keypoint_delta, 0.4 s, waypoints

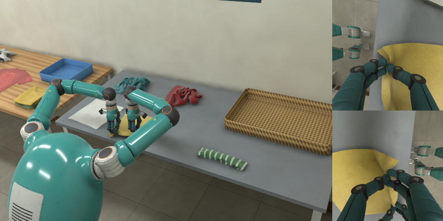R -270 1097 1438, -3 100 -3, -46 -4 -89, 0, tips 0 -3 142, 12 8 146, -12 0 143. L -392 1120 1480, -2 100 -6, 39 6 92, 0, tips 0 6 142, 12 -9 145, -12 -9 145. Base. Camera 1153, -5 56 82, 100 10 0

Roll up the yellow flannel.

R506499514491500483493497482t500517490i500483492m500491495 L507481517496500486495498487t500482490i500514493m500516493 B500500500
